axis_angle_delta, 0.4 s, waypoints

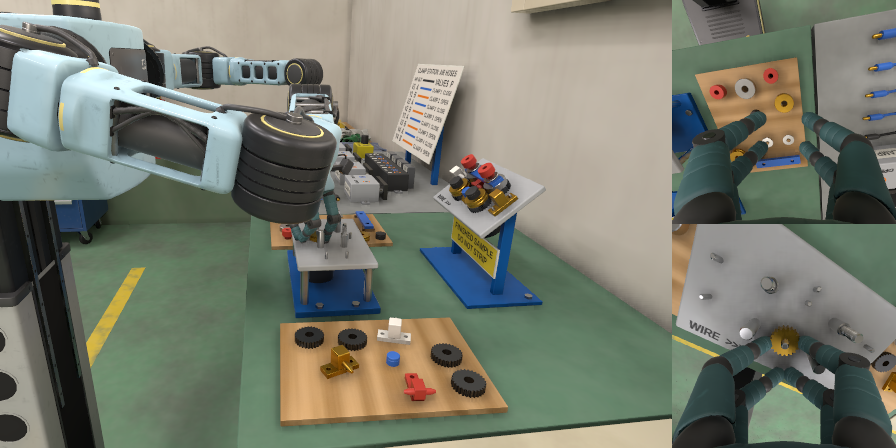R 388 -13 100, 0 0 -100, 50 -87 0, 25, tips 18 -19 131, 19 22 131, -19 7 127, -19 -7 127. L 406 313 137, 0 0 -100, 16 99 0, 36, tips 19 26 131, 19 -26 131, -19 -26 131, -19 26 131. Base. Camera 308 -759 392, 16 93 -34, 99 -16 3

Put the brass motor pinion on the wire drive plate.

right position: 0.1 0.0 -0.1; rotation: -0.16 0.98 0.11 0.3; gripper: 4.5; thumb: 0.0 -1.1 0.0; index: 0.0 1.1 0.0; middle: 0.0 1.7 0.3; ring: 0.0 -1.7 0.3
left position: 0.0 0.0 0.0; rotation: 0.99 0.15 0.00 0.1; gripper: 3.5; thumb: 0.0 0.0 0.0; index: 0.0 0.0 0.0; middle: 0.0 0.0 0.0; ring: 0.0 0.1 0.0
base: 0.1 0.1 0.0
